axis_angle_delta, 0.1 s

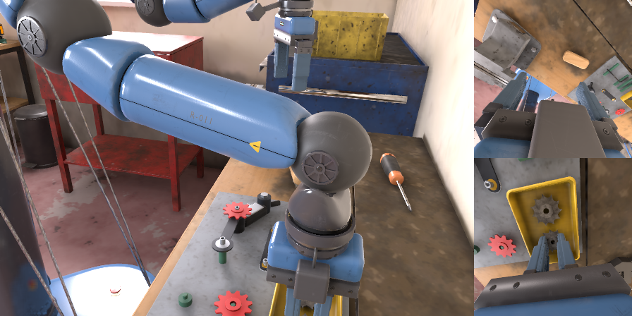R 567 -420 829, 0 -1 -100, 98 -21 0, 20. L 575 47 1002, 0 0 -100, 29 -96 0, 94. Base. Camera 491 -740 1202, -3 89 -45, 100 4 2

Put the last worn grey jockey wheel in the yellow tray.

right position: 0.0 0.0 -0.1; rotation: 0.51 0.86 0.04 0.3; gripper: 3.5
left position: 0.0 0.0 0.0
